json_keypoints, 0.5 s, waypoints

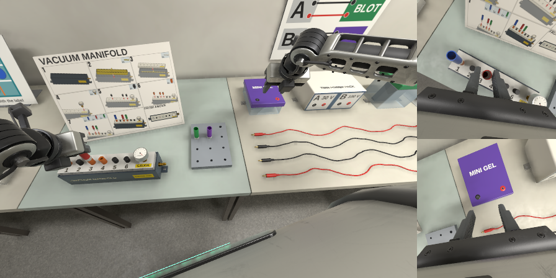R 498 -387 165, 43 -16 -89, -35 -94 0, 50. L 450 238 146, 51 2 -86, 4 -100 0, 25. Base. Head -18 54. Camera 110 -23 538, 56 -18 -81, -31 -95 0
{"right": {"points": [446.6, -368.6, 271.4, 510.2, -354.8, 164.8, 486.1, -420.2, 164.7]}, "left": {"points": [388.7, 235.0, 249.2, 451.0, 215.1, 146.0, 449.1, 260.3, 146.1]}, "base": [0.0, 0.0, 0.000], "head": [-0.314, 0.943]}

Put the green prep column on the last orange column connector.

{"right": {"points": [446.5, -368.4, 271.4, 510.1, -354.6, 164.8, 486.0, -420.0, 164.7]}, "left": {"points": [390.7, 218.9, 293.4, 452.7, 199.1, 190.2, 451.2, 244.3, 190.5]}, "base": [0.1, 0.0, 0.000]}
